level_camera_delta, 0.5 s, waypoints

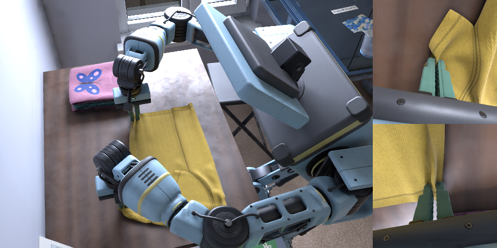R -167 970 863, 0 100 -1, -97 -1 -24, 7. L -171 969 541, 0 100 0, 97 0 23, 3. Base. Camera 985, 0 76 65, 100 0 0

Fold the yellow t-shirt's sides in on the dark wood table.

R500484500499500505495 L508456502499499500498 B500500500
